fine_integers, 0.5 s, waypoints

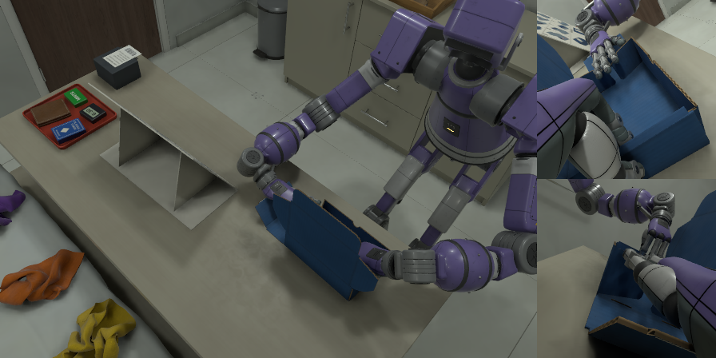R 489 -143 -7, -13 54 -83, 10 84 53, 30, tips 56 104 74, 26 143 97, 4 154 101, -20 145 97. L 520 97 49, 1 -6 -100, -3 100 -6, 6, tips 15 -22 123, 20 -43 123, 4 -43 123, -12 -48 120. Base. Camera 1120 340 1121, -45 -45 -77, -73 68 3
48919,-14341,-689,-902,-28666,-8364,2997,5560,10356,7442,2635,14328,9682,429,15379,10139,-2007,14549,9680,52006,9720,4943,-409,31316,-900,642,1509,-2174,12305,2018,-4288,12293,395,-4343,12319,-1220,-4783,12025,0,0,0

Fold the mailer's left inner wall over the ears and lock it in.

48768,-14483,-1815,-1082,-28563,-7830,1529,5561,10353,7444,2855,13334,10682,431,15367,10154,-2267,13921,10314,52055,10380,3840,-546,31387,-133,0,1709,-4374,11805,1885,-2997,11594,582,-3356,11644,-1222,-4514,11928,-4,16,4
